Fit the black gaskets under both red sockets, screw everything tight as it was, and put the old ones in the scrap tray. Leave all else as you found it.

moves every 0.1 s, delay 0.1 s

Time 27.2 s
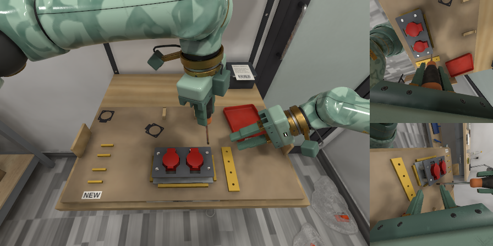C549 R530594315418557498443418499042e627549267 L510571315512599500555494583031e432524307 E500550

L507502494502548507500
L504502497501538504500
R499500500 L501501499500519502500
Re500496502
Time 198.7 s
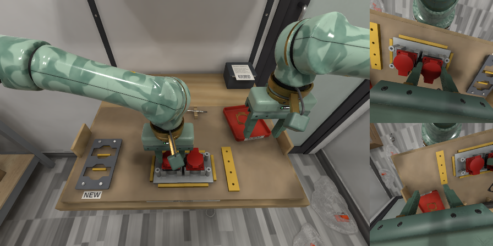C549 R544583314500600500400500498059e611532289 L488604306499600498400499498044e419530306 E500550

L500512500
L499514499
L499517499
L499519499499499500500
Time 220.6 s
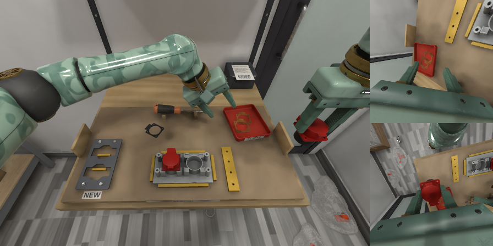C549 R563568306500600500400500498044e624532273 L521588338556583502417556499062e422545306 E500550

R498500500500498499500 L446492483499501508500
R489502504500491499500 L447492483499501508500
R478505508500482500500 L447492483499500509500
R466508514500472500500 L447491483499500509500
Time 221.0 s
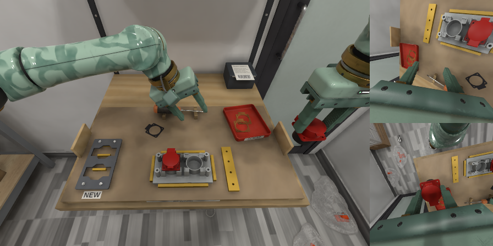C549 R561568307500600500400500493044e623532275 L501585332548588502412548499062e408540303 E500550

R459510517500466500500e468517539 L447491483499500509500
R454511519500463501500 L447491483499501509500
R453512520501463501500e461516535 L447492483499501508497
R452512520502468501500 L446491483499500508500
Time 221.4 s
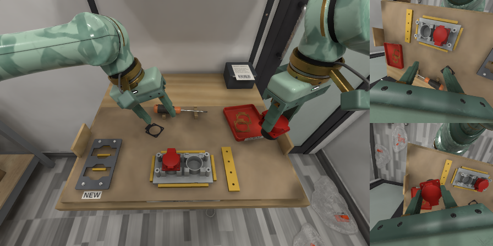C550 R542573315500600499418500443044e606539294 L477581324535594502406535499062e389533292 E500550

R452512520502476501500 L446491483499500509500
R452511520502485502500 L447491483499500509500
R453511520502492502500 L448491483499500509500
R452511520502495503500e455519515 L447491483499500509500
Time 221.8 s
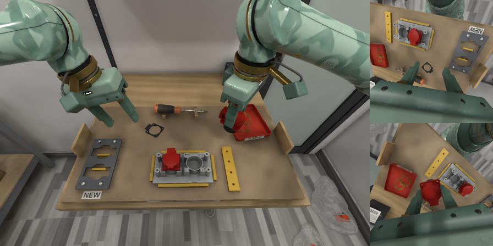C550 R522578323499600501439500421044e587544304 L454577317524597501403524498059e377528279 E500550

R452512520503497503500e454521512 L446491483499501509500
R452512521503497503500e453519509 L446491483499501509500
R452512521503497503500e452517506 L447491483499500509500
R452511521503497503500e451516502 L448490483499500508500
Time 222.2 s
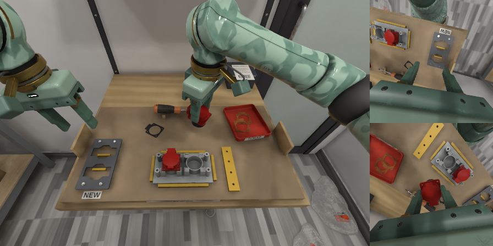C549 R502583332496600503444500417044e567551308 L432574310512599501401512498059e367527264 E500550

R452511520503497503500e450515499 L451491484499500508500
R452511521503497503500e449513495 L459493486499500507500
R453511521503497503500 L469495490499500505500
R454511521503497503500 L483497495499500503500
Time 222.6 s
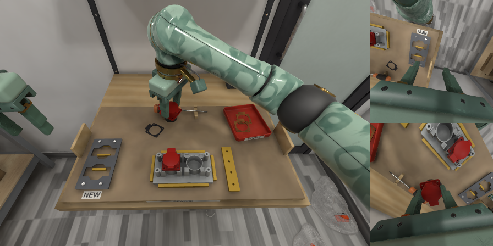C549 R484588339493600504448500415044e551556307 L415571305503600501400503498059e363529254 E500550

R456510520503498503500
R463508517502498502500
R473506512502499502500
R486503507 L500499499
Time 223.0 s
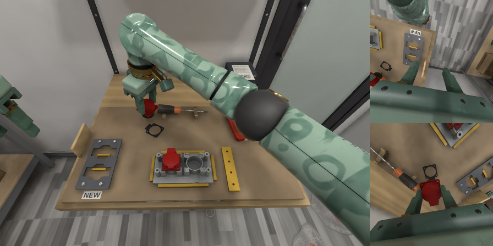C550 R466592347490599506451500413044e529553302 L411570303500600500400500498059e362529251 E500550

R496500503502500501500
hold
hold
hold
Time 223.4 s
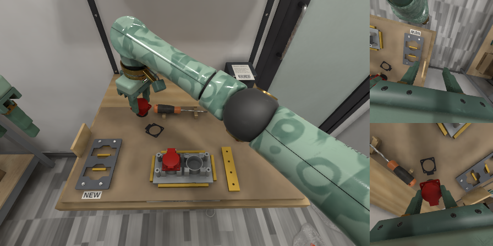C549 R462593348488599508452501412044e525552301 L410570303500600500400500498059e362529251 E500550

hold
R501498500
hold
R501498500
hold
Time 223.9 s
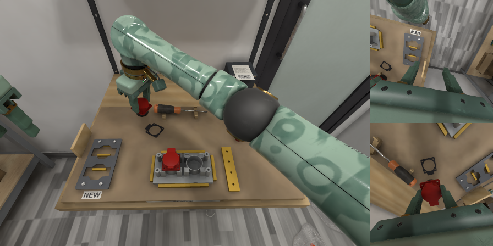C549 R463593348488599508452501412044e526552301 L410570303500600500400500498059e362529251 E500550

hold
hold
R505506496501500502500
R511513493502501505500
R518520490502502507500
